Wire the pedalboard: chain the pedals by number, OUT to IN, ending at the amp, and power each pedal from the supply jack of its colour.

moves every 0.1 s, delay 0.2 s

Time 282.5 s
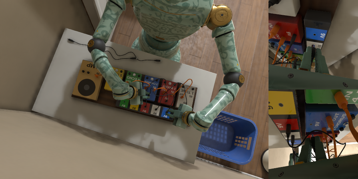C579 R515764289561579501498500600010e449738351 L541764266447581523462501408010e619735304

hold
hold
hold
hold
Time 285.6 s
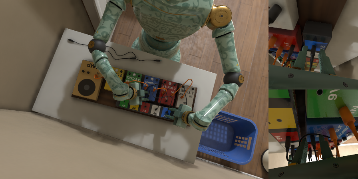C579 R513763289559581500499500600028e448734351 L544763266448582522461500408028e622732303

R491444504500500509500 L503443503497501492500
R486451507500502510530 L500450508496502489530
R477461513500504512500 L495460515494504486500
R468471519500506513500 L491471522492506482500
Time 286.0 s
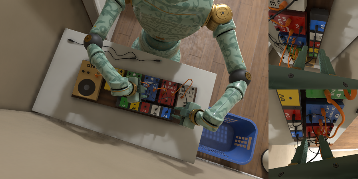C579 R508737290549587500500500600028e448713349 L547737266457588519461500408029e617713301

R461482523501508514500 L487481528490507479500
R455489526501509514500 L485488532488508477500
R453492528502509515500 L484491534487509477500
R452493529503509516500 L483491535486509477500
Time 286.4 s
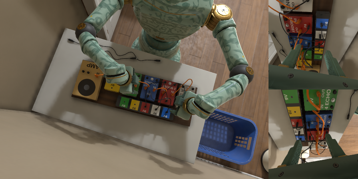C579 R493725299530595496510501599058e438701357 L542725276484598509453500412058e608697302

R452493529503509515500 L484491535486508477500e464454519
R452492529504509515500 L484491534485508478500e462450527
R452492529505509516500e487474531 L483491535484509479500e459452534
R456493527505509514500e492466534 L485492533485508481500e458458539
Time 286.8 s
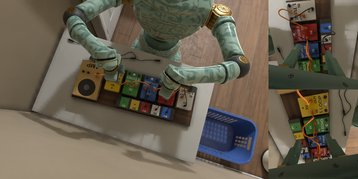C579 R473722312508600497524501597058e429691371 L535722291519597486441500419058e593677311

R472496517503506509500e497475524 L491495520491505488500e473474528
Re500490509 L497498507497502496500
L501500499
hold
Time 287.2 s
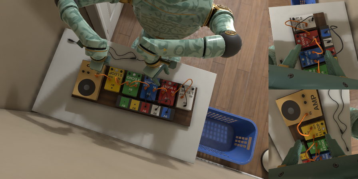C579 R457719321492600503534500594058e427682380 L530718302538586466433500425058e581665323

R500499502
hold
L500500501
hold
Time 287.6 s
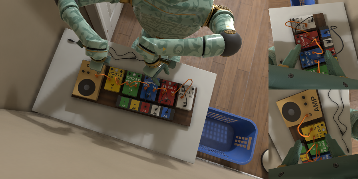C579 R458719321492600503534500594058e427681380 L530718302537587467433500425058e581666323

R500500500
hold
hold
hold
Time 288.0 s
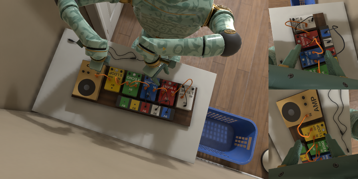C579 R458719321492600503534500594058e427681380 L530719302537587467433500425058e581666323

B498498501
B492492503
B483484505
B476478508
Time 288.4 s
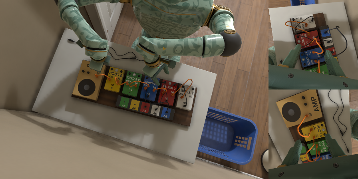C579 R458719321491600503534500594058e427681382 L530719302537587467434500425058e581666324

B473475509
B476477508
B483484505
B492493502
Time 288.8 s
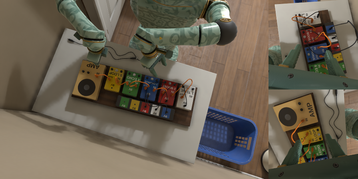C579 R454719333491600503531500595058e422681392 L527718315538587467435500424058e577666339

hold
hold
hold
hold
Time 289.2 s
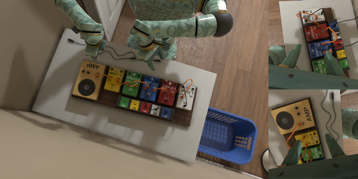C579 R453719335491600503531500595058e421681394 L526719319538587468436500423058e577666341

hold
hold
hold
R504510512501500503500 L504520512497500496500
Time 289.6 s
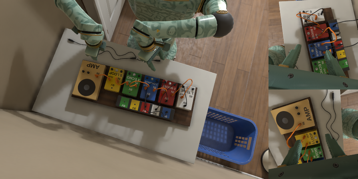C579 R453719336491600503531500595058e421681394 L526719319538587468436500423058e577666341

R508521523501500505500 L508540523493500492500
R508525527501500506500 L510547526492500490500
R508525527502500506500 L509547526492499490500
R509525526502500506500 L509548526492499491500e469513502
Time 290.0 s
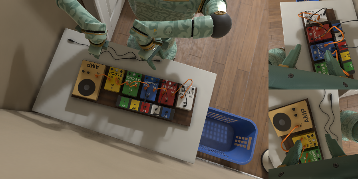C579 R455725342486599504531501595058e419683396 L528730325545581462436500423058e572667341

R509525526502500506500 L509547526493500491500e466517503
R509524526503500506500 L509547525493500491500e461520507
R508523525502500505500 L509547524493500491500e459524509
R506518520502500504500 L507545520495500493500e463529507
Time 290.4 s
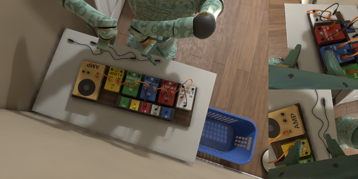C579 R459737353477597507531501595058e418684397 L533751336556568453436500423058e556674344

R505514516502500503500 L505543516496500495500e473539496
R504509510501500502500e501500498 L503542510498500497500e483547488
R503505505e501502498 L502538506499500499500e491544487
L501523503e497527491
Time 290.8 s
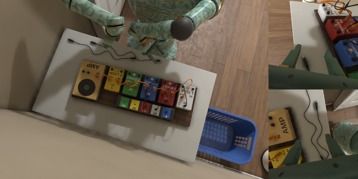C579 R462744361471595509531500595058e418684396 L535771344562558448436500423058e543691344

L500507501500500500500e500511496
Le501503498
hold
L500500500500500500481
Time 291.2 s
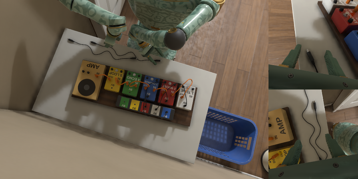C579 R463745362471595509531500595058e418685395 L536780345563557447436500423058e542698342

L500501500
L501504501
L501505501
L500505501e501507497
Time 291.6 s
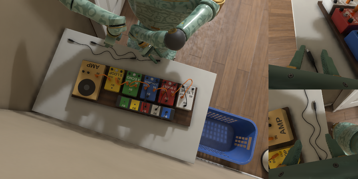C579 R463745362471595509531500595058e418685395 L536780345563557447436500423039e542699341

L500505502e501510496
L500505501
L500505500
L500505500
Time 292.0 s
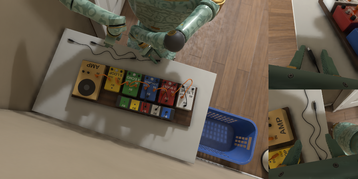C579 R463745362471595509531500595058e418685395 L536783346563557447436500423039e542702340

L501505501e502507497
L501505501e502510496
L500505500
L500500500
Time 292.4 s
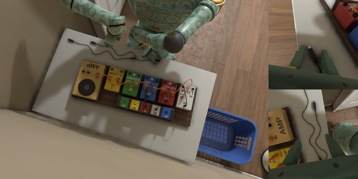C579 R463745362471595509531500595058e418685395 L536785345563557447436500423039e542705340

R500499500
hold
hold
hold
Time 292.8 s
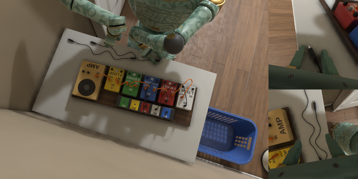C579 R463745362471595509531500595058e418685395 L536785345564557447436500423039e542705339

hold
L500500501500500501461
hold
hold
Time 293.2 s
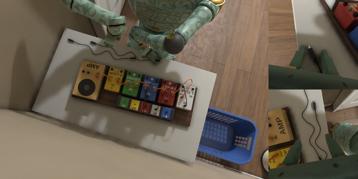C579 R463745362471595509531500595058e418685395 L536785346563557448436500423025e542705339

hold
R500502501500500502500 L503498499502500502500
R498509504502500507500 L511493496507500508500
R497515506504500512500 L519490494511500513500
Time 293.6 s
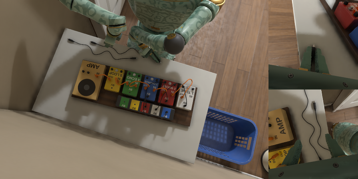C579 R462746362470595509531500595058e418685395 L536785345562559448436500423010e543705338

R497517506504500513500 L521489493512500515500
R496517506504500513500 L520489494511500514500
R495517507504500513500 L520489495511500514500
R496518508504500514500 L521490494512500514500
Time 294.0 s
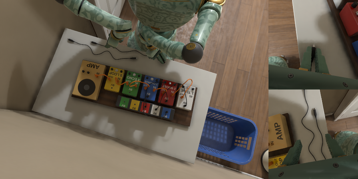C579 R461753364453587515531500595058e425683387 L545780343547579460436500423010e567702325

R496519508504500515500 L521493494512500514500
R496520507504500515500 L520495494511500514500
R496521508504500515500 L520496494512499514500
R496522507504500514500e527516474 L519496495511499513500
